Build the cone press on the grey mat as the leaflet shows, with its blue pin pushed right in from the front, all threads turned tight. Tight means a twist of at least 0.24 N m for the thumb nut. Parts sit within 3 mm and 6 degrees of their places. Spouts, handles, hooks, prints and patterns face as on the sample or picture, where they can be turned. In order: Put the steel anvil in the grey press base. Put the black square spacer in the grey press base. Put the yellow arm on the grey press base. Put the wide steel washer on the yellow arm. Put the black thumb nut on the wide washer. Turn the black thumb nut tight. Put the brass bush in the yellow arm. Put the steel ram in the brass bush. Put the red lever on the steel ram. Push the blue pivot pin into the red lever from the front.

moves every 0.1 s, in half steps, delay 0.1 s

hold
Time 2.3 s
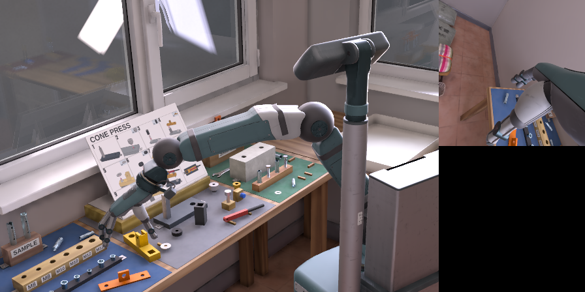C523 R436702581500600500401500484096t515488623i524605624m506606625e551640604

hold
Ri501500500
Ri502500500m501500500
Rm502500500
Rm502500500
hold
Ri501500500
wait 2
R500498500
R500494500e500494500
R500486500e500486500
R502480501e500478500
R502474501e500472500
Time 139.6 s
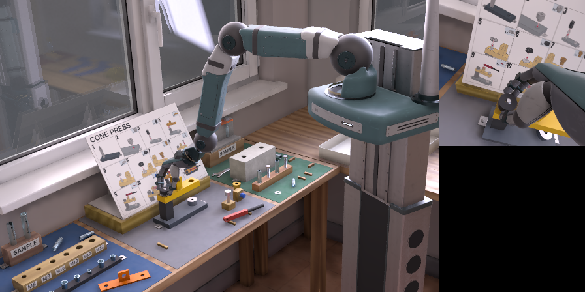C523 R444740720467591475441500581035t511522624i526570626m507574625e507610699

Rt503495501i498508499m499502500
Rt503499501i498501500
Rt502500500i499498500
hold
hold
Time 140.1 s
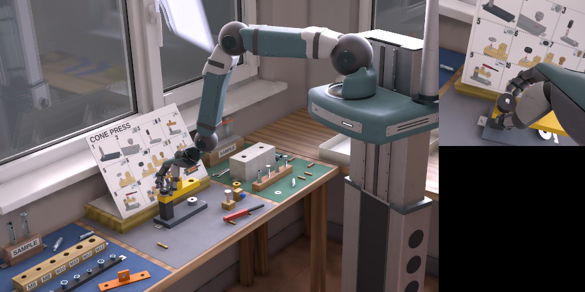C523 R444740720466591475441500581048t515515624i524579625m506578625e507610699

R500496500
R500488500
R500478500
R502460501500500500500
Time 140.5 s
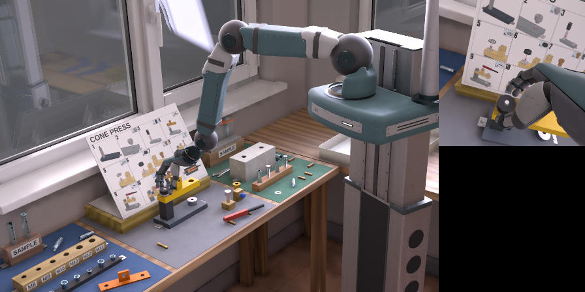C523 R444738720466591475441500581048t515515624i524579625m506578625e507609699

R509444505501500498500
R528442523505500496500
R548450541508500493500
R562482554509500492500
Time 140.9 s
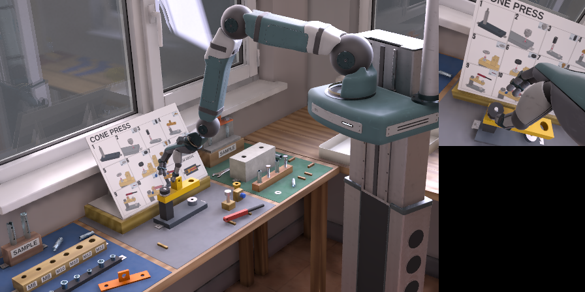C523 R448727723468592478441499581048t515515624i524579625m506578625e510598700

R569514560510500490500
R571532561510500487500
R571536561510500487500
R573536562510500487500
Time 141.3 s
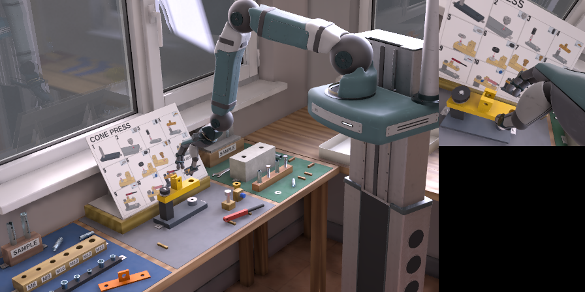C523 R463730736476596485441498581048t515515624i524579625m506578625e515595708

R572536564509502489500
R572536564509502489500
R572536564510502487500
R574538563508502486500
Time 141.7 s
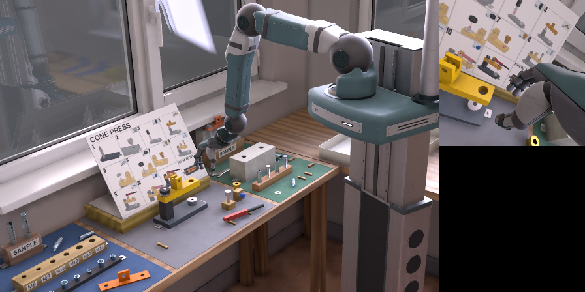C523 R481739751485599493442497581048t515515624i524579625m506578625e523602720

R574538563508502486500
R572538564507502488500
R568540562507502488500
R563544555506500490500
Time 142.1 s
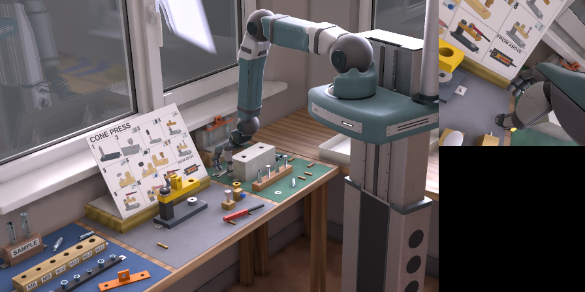C523 R496747765495600498443499582048t515515624i524579625m506578625e531609729

R553546544503500490500
R534538529501500494500
R517528514502500497500
R508514507
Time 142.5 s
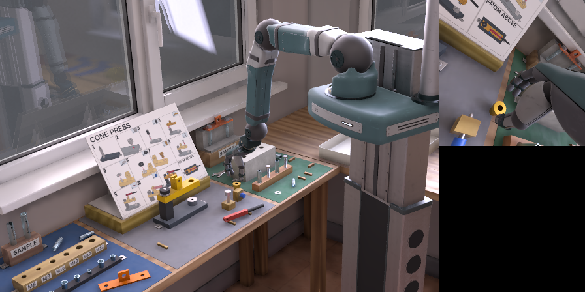C523 R504755771500600499443500582048t515515624i524579625m506578625e535616733

R503504502
hold
hold
R500506500
R500514500
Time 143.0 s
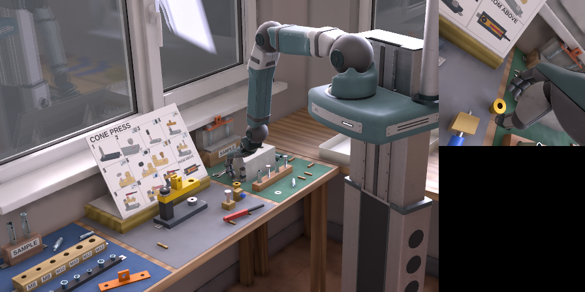C523 R504756772500600500443500582048t515515624i524579625m506578625e536619733

R501522498
R499528497
R498524499
R501516498
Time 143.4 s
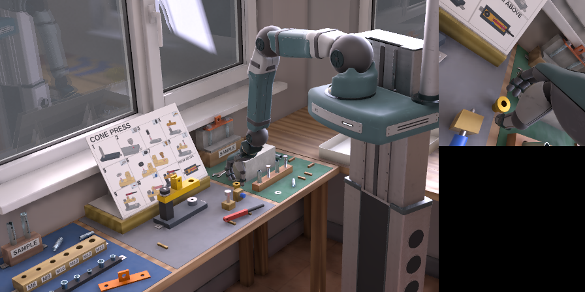C523 R504762772500600500443500582048t515515624i524579625m506578625e536624733

R500506500
hold
hold
R500500500t500505500i500495500m500495500
hold
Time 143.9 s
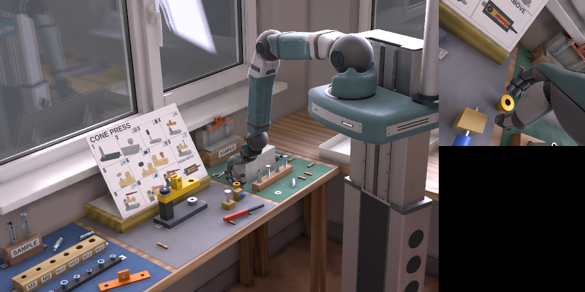C523 R504763772500600500443500582048t515515624i524579625m506578625e536625733

Ri500495500m500495500
Rt500504500i500495500m500495500
Rt500504500i500495500m500495500
Rt500504500i500495500m500495500
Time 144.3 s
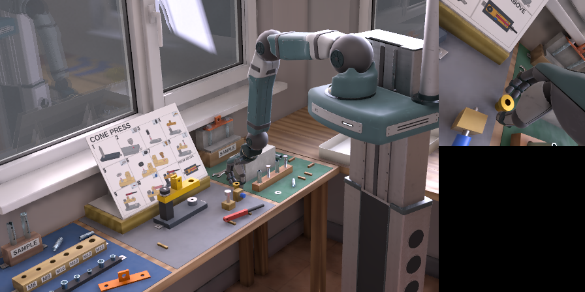C523 R504763772500600500443500582037t515520624i524572625m506572625e536625733

Rt500504500i500495500m500495500
Rt500504500i500496500m500495500
Rt500504500i500495500m500495500
Rt500504500i500495500m500495500
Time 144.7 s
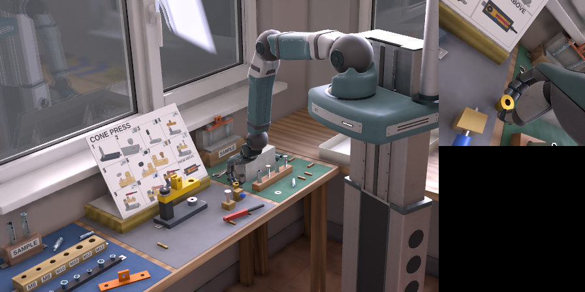C523 R504763772500600500443500582025t515525624i524566625m506565625e536625733

Rt500501500i499500500m500499500
Rt500505499i499499499m500499499
Rt501510498i499497499m500497498
Rt501511497i499495499m500495498
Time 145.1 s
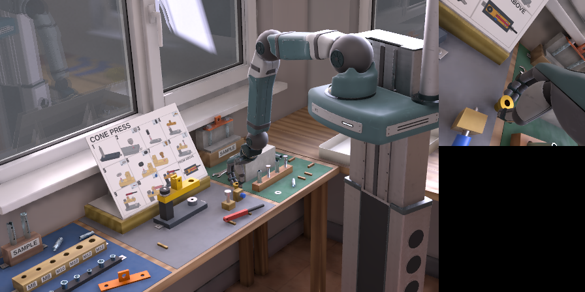C523 R504763772500600500443500582023t515526625i524565625m506564625e536625733

R500498500
R500490500t500510497i499494498m500494498
R495478497t500510498
R480462486500496500500
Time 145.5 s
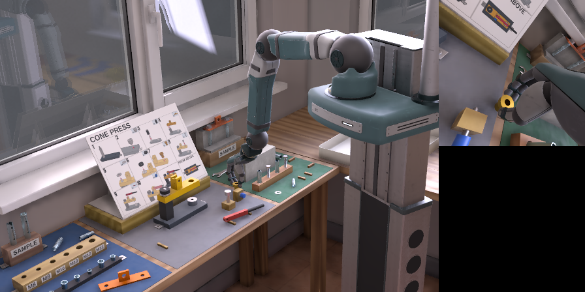C523 R504762772500600500443500582021t515527624i523564625m506563625e535622733

R464448475500490500500
R450442462500486500500
R438442455500484500500
R433444452500484500500
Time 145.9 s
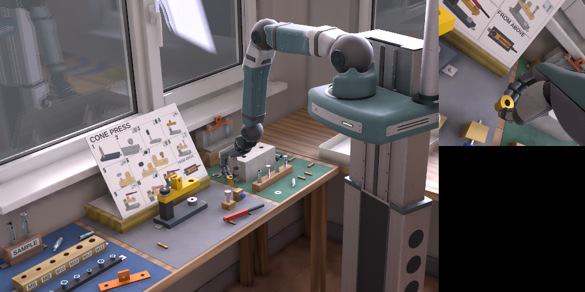C523 R497752767500600500438500578022t515527624i523564625m506563625e531614730

R431446451500484500500
R430446449500484500500
R430444449498484499500
R430446449498484499500
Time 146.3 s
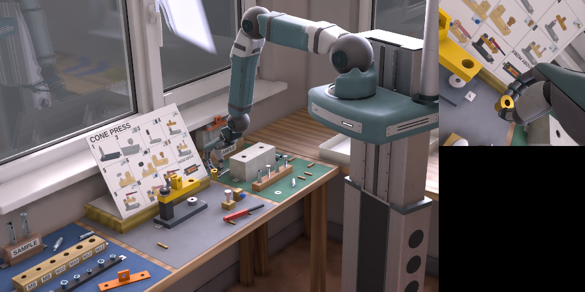C523 R481739755500600500427500569022t515527624i523564625m506563625e522600720

R430452449500484500500
R433472452500484500500
R443492458500488500500
R465510473499494502500
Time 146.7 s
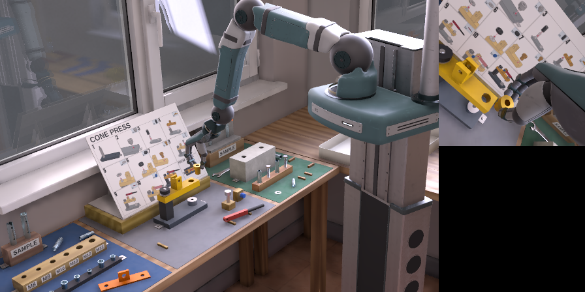C523 R467731745500600500420500560022t515527624i523564625m506563625e517596712

R486516488
R498512496500498500500
R500506500
R500502500
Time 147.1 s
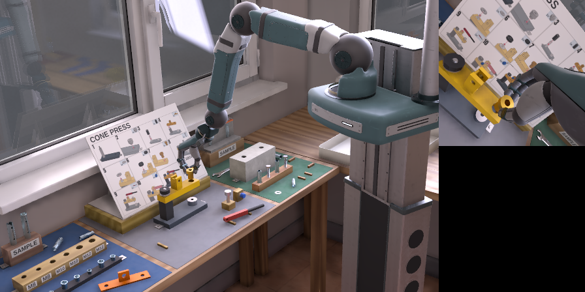C523 R464733743500600499418500558022t515527624i523564625m506563625e516599711

hold
hold
R500502500
R499506502
R499508502
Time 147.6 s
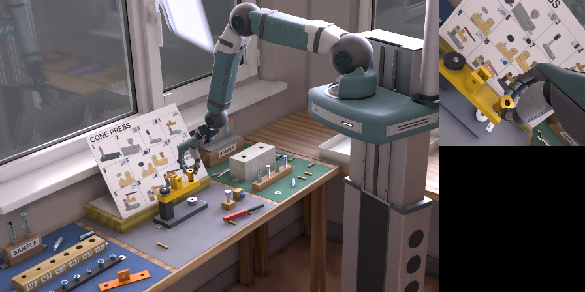C523 R464734743500600499418500558022t515527624i523564625m506563625e516599711

R500506500
R500510500
R500512500t501511497i500496499
R500512500
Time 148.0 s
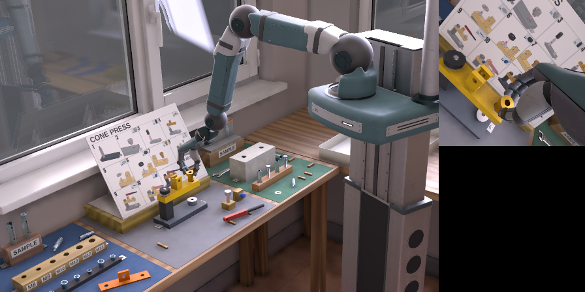C523 R464736743500600499418500558022t515527624i523564625m506563625e515601711

R500510500
R500508500
hold
hold
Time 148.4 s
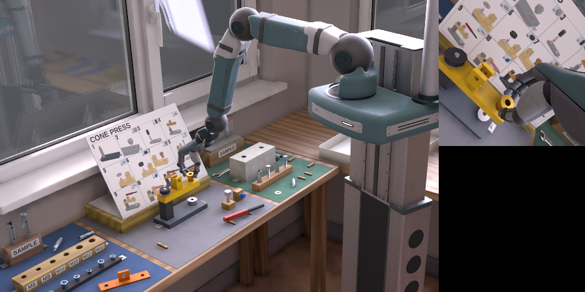C523 R464737743500600500418500558021t515527624i524564625m506563625e515602711

Rt501506499i500498500m500498499
Rt500499500i500499500m500499500
Rt500498500i500502500m500502500
Rt500496500i500504500m500504500
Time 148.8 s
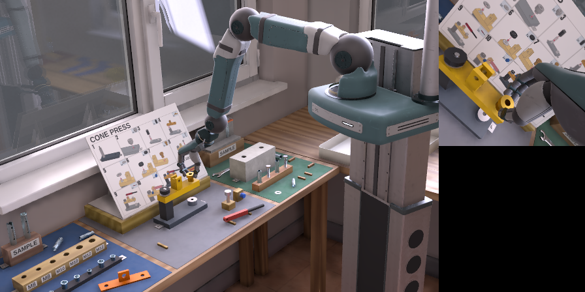C523 R464737743500600500418500558023t515526624i524564625m506563625e515602711

Rt500493500i500509500m500511500
Ri500508500m500510500
Rt500497500
hold
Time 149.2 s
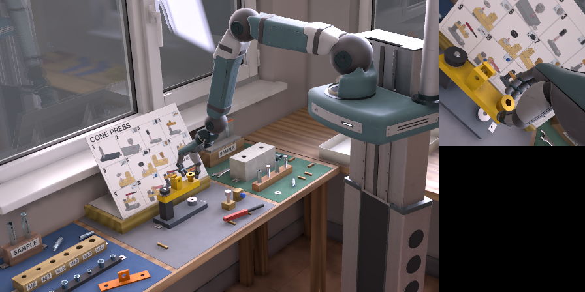C523 R464738743500600500418500558039t515519624i524573625m506573625e515603711

R500494500
R500482500
R507472495
R520470486
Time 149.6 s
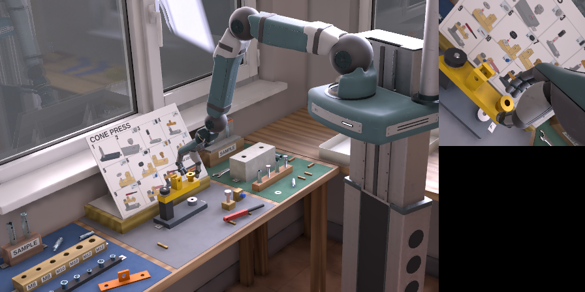C523 R464736743500600499418500558040t515519624i524574625m506575625e515601711

R527482481
R527494481
R520504486
R508512493
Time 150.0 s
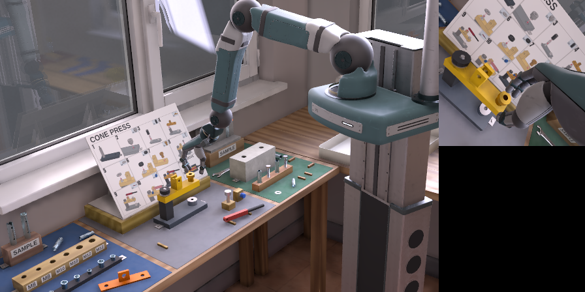C523 R469732739500600500418500558040t515519624i524574625m506575625e517595711

R501520498
R500522500
R500522500
R500528500
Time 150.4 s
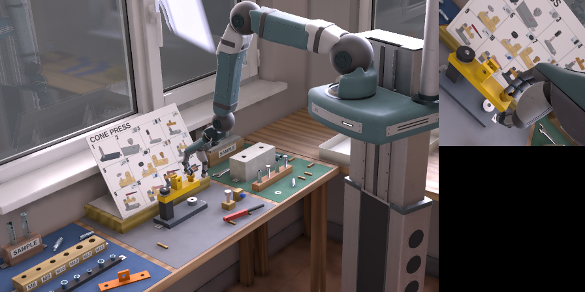C523 R470735739500600500418500558039t515519624i524573625m506574624e516598711

R500530500i499502501m500501501
R503528499
R503522499i500503501
R503518499499498497500i500504501m500502501
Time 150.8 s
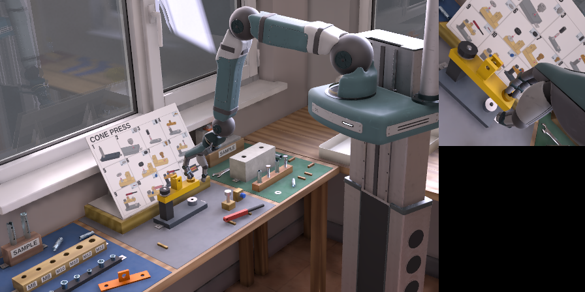C523 R469739739499600500418499558039t515519624i523572625m506573625e515602711

R503518499
Ri500505501m500502502
hold
R504512500i501506501m501503502
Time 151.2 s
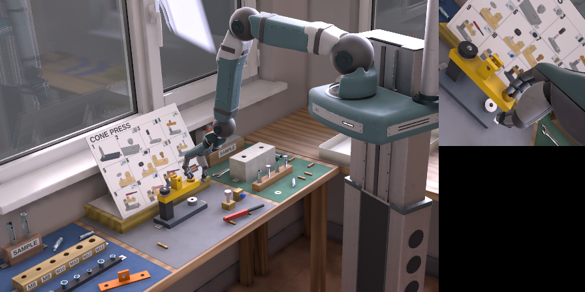C523 R469739739498600501418498557038t515519624i523572625m506573625e515602711

R504498500
R503474499i501506501
R500444500i500501500m500502501
R502436501i500498500m500499499
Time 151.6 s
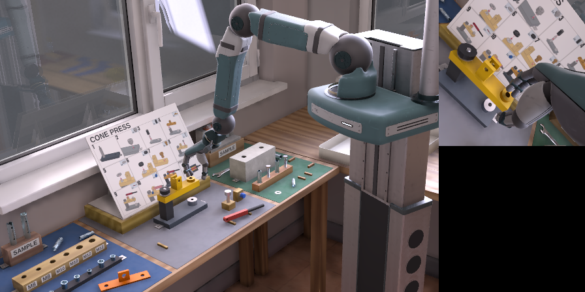C523 R470733739500600500418500557043t515519624i524578626m507576627e516596710

R502450501i500497500
R500472500
R497488501
hold
